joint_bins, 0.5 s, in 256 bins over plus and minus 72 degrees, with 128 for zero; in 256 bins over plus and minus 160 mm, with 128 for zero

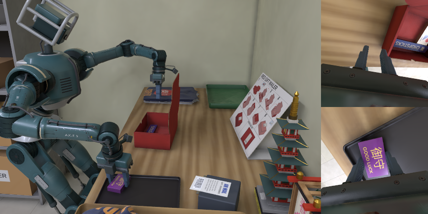R joints 80 68 -88 82 99 -78 -70, 482 -414 21, 3 21 -98, 99 -14 0, 49. L joints 105 42 -101 89 107 -83 47, 512 188 143, 1 -15 -99, 2 -99 15, 28. Torso joints 315. Base. Camera 785 -1233 617, -17 92 -35, 98 18 -1

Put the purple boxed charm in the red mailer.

145 129 132 130 131 108 132 108 128 128 128 128 128 128 128 65 129 128 128 128
